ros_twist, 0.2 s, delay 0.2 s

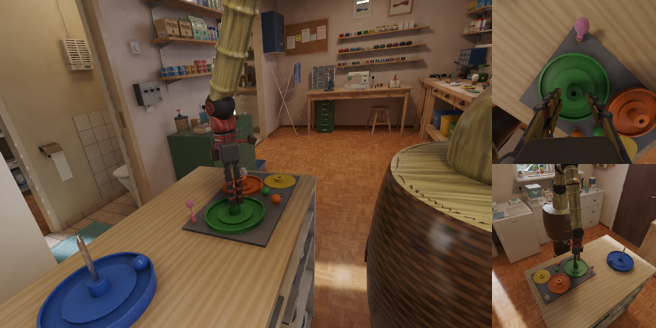R 602 -90 88, 0 0 -100, 78 -62 0, 54. Base. Camera 174 428 458, 53 -76 -37, -84 -54 -10

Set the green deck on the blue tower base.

twist: {linear: {x: -0.003, y: 0.002, z: -0.102}, angular: {x: 0.00, y: 0.00, z: 0.00}}
gripper: {position: 0.054}
cmd_vel: {linear: {x: 0.000, y: 0.000}, angular: {z: 0.00}}
